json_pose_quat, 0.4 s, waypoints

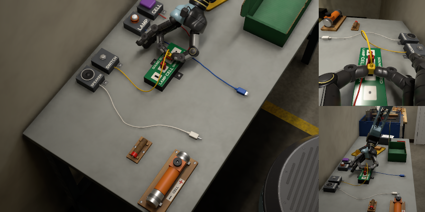R 732 23 57, 18 85 -50, 98 -19 2, 10, tips 0 -19 158, 30 95 176, 0 14 160, -30 95 176. Camera 338 886 1456, 22 -43 -88, -91 -41 -3
{"arm": {"position": [0.732, 0.023, 0.057], "rotation": [0.311, -0.666, -0.554, -0.392], "gripper": 0.010, "thumb": [0.000, -0.019, 0.158], "index": [0.030, 0.095, 0.176], "middle": [0.000, 0.014, 0.160], "ring": [-0.030, 0.095, 0.176]}}

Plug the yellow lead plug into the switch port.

{"arm": {"position": [0.731, 0.020, 0.055], "rotation": [0.313, -0.667, -0.550, -0.392], "gripper": 0.000, "thumb": [0.000, -0.010, 0.153], "index": [0.030, 0.090, 0.178], "middle": [0.000, -0.001, 0.152], "ring": [-0.030, 0.090, 0.178]}}
